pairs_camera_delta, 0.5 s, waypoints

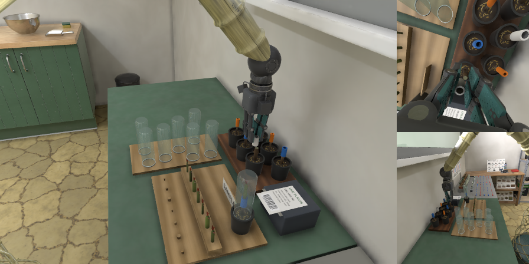R 172 4 859, -1 83 55, 96 -14 23, 18. Base. Camera 644, 1 -83 -55

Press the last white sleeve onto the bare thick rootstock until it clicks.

position x=+7 y=-2 z=+6 rotation rx=+0.4 ry=+0.2 rz=-0.3 grip=-18 | base forward=+0 left=+0 turn_left=+0.0
